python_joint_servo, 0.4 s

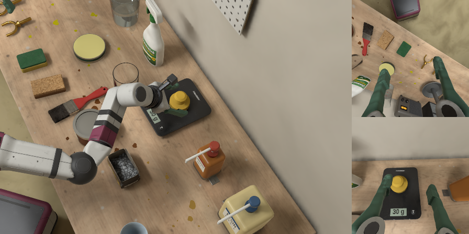R joints 6 70 88 33 -63 -111, 457 -665 150, 51 -54 -67, -82 -54 -20, 80. L joints 111 1 8 -156 111 -154, 523 -50 306, 0 0 -100, 0 100 0, 100. Torso joints 780. Camera -233 -761 1293, 48 7 -87, 26 -96 7
right.servo_j([0.106, 1.227, 1.541, 0.582, -1.108, -1.932])
right.gripper.move(0.080)
left.servo_j([1.930, 0.013, 0.132, -2.725, 1.930, -2.695])
left.gripper.move(0.100)
torso.move(0.780)

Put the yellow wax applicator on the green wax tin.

right.servo_j([0.117, 1.022, 1.498, 0.312, -0.890, -2.240])
left.servo_j([1.930, 0.013, 0.133, -2.725, 1.930, -2.695])
